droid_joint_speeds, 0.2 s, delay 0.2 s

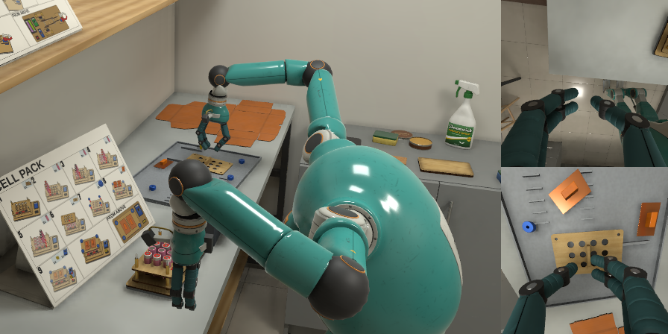R joints 67 119 -47 98 112 -78 23, 424 -541 81, 8 -2 -100, 95 -30 8, 19, tips 0 -19 146, 12 17 147, -12 18 146. L joints 126 115 -74 120 -64 104 -58, 361 392 171, 0 0 -100, -8 -100 0, 17, tips 0 18 145, 12 -17 146, -12 -17 147. Torso joints 382. Base. Camera 229 1321 858, 3 -91 -41, -100 -6 6

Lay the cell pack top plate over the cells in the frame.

[0.00, -0.01, -0.01, 0.00, -0.01, 0.01, 0.00, 0.84, 0.000, 0.000, 0.000, 0.000, 0.000, 0.000, 0.000, 0.000, 0.000, 0.00, 0.00, 0.00, 0.00, 0.00, 0.00, 0.00, 0.86, 0.000, 0.000, 0.000, 0.000, 0.000, 0.000, 0.000, 0.000, 0.000, 0.000, 0.000, 0.000, 0.00]
